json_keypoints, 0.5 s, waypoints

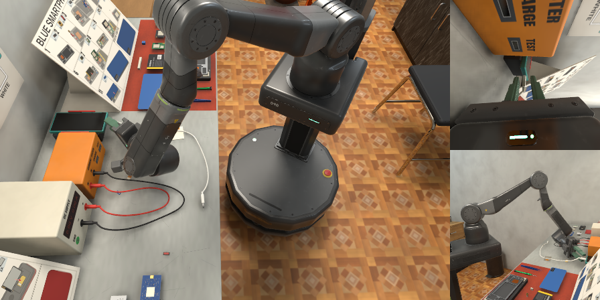R 480 -456 47, -18 -97 -18, 6 -19 98, 23. Base. Camera 799 92 751, -49 -26 -83, -49 87 2
{"arm": {"points": [501.8, -340.3, 68.4, 478.4, -452.1, 25.9, 481.0, -460.4, 68.3]}, "base": [0.0, 0.0, 0.000]}

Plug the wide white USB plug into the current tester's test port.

{"arm": {"points": [529.1, -303.7, 114.2, 510.9, -415.6, 69.4, 512.6, -424.5, 111.6]}, "base": [0.1, -0.2, 0.000]}
